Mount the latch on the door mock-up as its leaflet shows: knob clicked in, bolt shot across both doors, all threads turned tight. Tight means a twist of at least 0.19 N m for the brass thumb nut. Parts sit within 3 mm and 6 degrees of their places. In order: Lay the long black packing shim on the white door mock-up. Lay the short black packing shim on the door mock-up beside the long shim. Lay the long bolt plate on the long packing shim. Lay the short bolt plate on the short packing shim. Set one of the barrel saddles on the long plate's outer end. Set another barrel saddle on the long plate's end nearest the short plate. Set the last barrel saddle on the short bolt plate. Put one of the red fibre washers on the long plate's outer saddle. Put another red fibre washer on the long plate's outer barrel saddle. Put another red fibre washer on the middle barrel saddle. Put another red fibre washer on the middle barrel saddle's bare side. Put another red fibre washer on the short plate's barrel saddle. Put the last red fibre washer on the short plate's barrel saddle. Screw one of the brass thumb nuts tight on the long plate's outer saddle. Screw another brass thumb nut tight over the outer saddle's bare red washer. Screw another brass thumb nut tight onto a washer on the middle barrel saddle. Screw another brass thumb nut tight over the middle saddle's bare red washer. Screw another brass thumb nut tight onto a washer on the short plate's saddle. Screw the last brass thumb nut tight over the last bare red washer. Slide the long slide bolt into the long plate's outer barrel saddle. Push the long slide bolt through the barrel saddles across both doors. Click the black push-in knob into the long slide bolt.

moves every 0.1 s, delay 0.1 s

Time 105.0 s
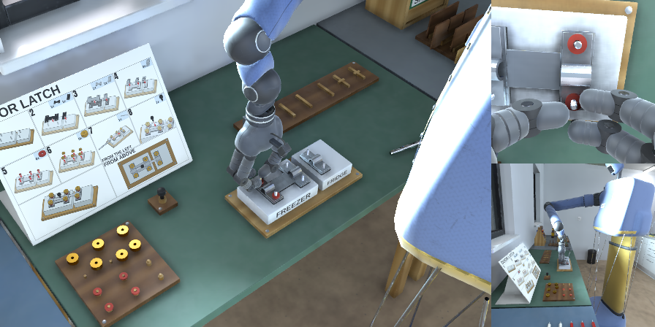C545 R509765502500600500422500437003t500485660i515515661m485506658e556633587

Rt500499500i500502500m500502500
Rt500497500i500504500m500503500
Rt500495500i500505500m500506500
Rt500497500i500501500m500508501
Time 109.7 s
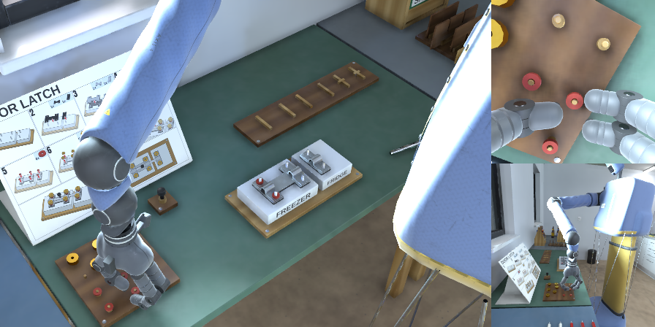C545 R445774432500600500588500452018t500479658i515519660m485520660e492632512

hold
Rt500505500i500495500m500496500
Rt500506500m500495500
Ri500494500m500495500
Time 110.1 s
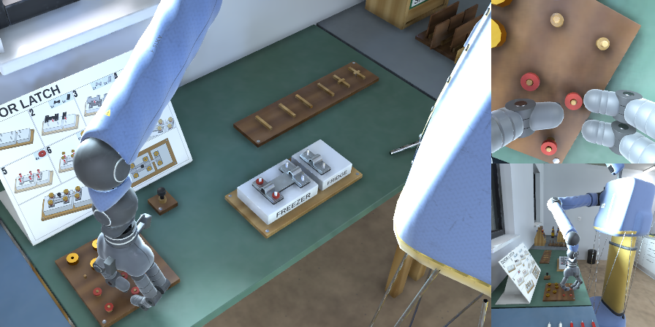C545 R445774432500600500588500452012t500482658i515516661m485517660e492632512

Rt500504500i500494500m500495500
Rt500503500i500494500m500495500
Rt500503500i500499499m500495500
Rt500504500m500495500
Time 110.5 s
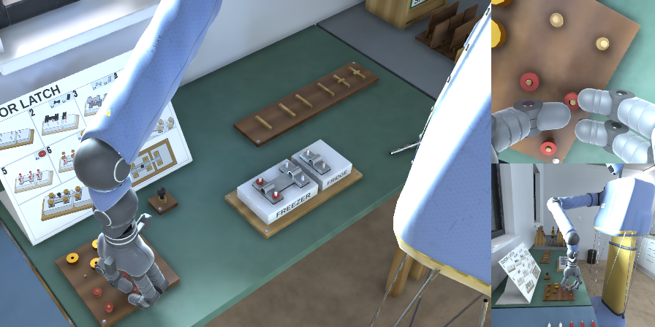C545 R445774432500600500588500452003t500487659i515513662m485512660e492632512

Rt500504500m500495500
Rt500504500i500500499
Rt500499499i500497499m500500499
Rt500501498i500495498m500500499
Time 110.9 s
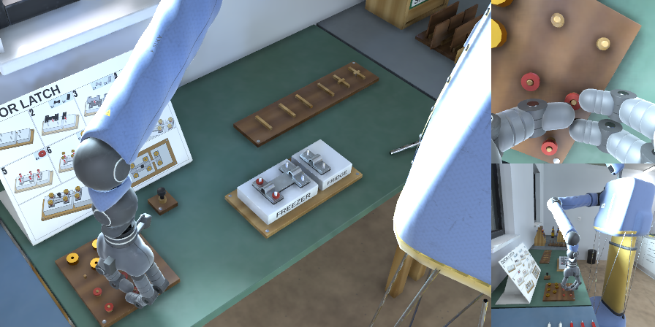C545 R445774432500600500588500452000t500490659i515515661m485507660e492632512

Rt500502497i500494497m500499498
hold
R500498499t500504498m500498499
R500491499
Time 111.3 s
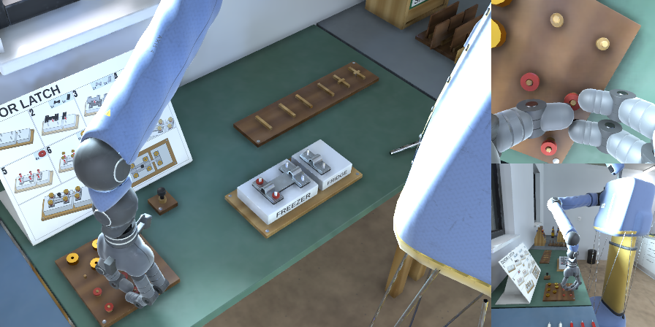C545 R445774432500600500588500452000t500489658i515514661m485507658e492632512

R501482500i500494497
R507472504500498500500m500499500
R515466509500495500500t500502499i500497500m500498500
R525467519500491500500
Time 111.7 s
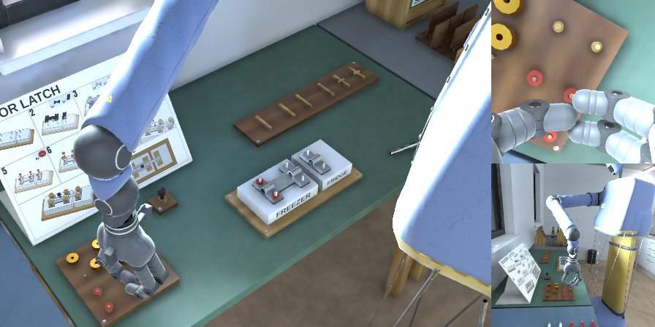C545 R448764434499600500589501455000t500492657i515508658m485506658e493624517

R535473526500488499500e511473535
R541482531500486499500t500501500m500499500e514478536
R543489532500485499500t500499501i500501501m500500501e517481538
R544494533500484499500
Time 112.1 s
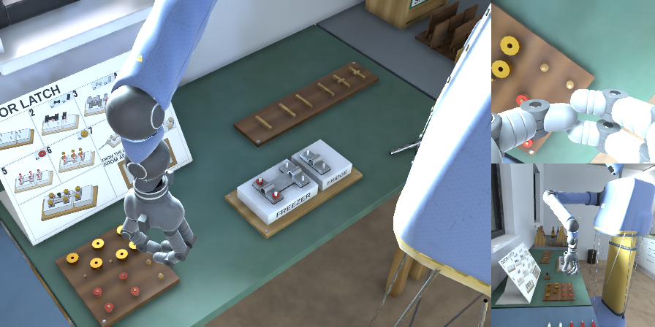C545 R464755446499600500596501473000t500492657i515507659m485506659e499614532

R544497533500484499500
R545498533501484499500t500502499i500499500m500498499
R545499533501485499500t500504498i500498499m500497498
R544500532500485500500e523490532
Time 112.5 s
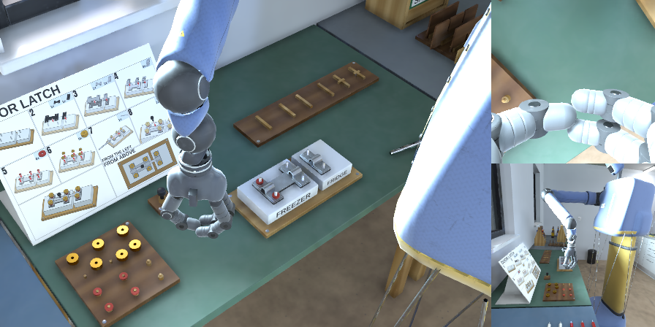C545 R483754461499600500600501496000t500492657i515507659m485505659e508610548

R543500532500484500500t500502499m500498499e525492532
R544499532500484499500t500500501i500501500m500500501e525493534
R544499532500485499500e529493533
R542499533500485500500
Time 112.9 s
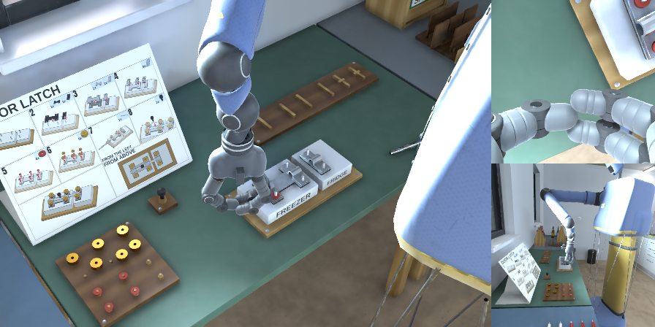C545 R501754475499600500598501519000t500492658i515508659m485506660e519606561

R543501532501484499500t500500499i500499500
R544499533501484499500i500499500m500499499
R544501532501485499500
R541502530500485500500t500502499i500499500
